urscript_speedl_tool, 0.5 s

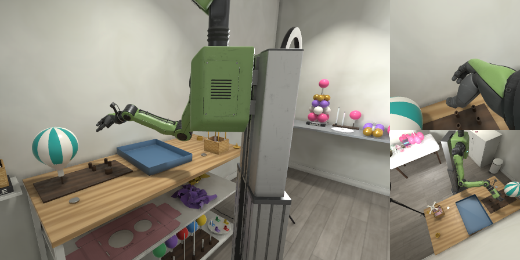R -517 265 1067, -77 61 -18, -32 -13 94, 48, tips 15 15 124, 24 78 126, 6 78 125, -10 40 66. Base. Camera 521, 0 25 97, 100 -1 0

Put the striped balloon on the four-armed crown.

speedl(in_tool([-0.018, -0.031, 0.051, 0.08, 0.05, 0.00]), a=5)
rq_move(128)
set_thumb([0.000, 0.000, 0.000])
set_index([0.000, 0.000, 0.000])
set_middle([0.000, 0.000, 0.000])
set_ring([0.000, 0.000, 0.000])
set_base([0.000, 0.000, -0.004])
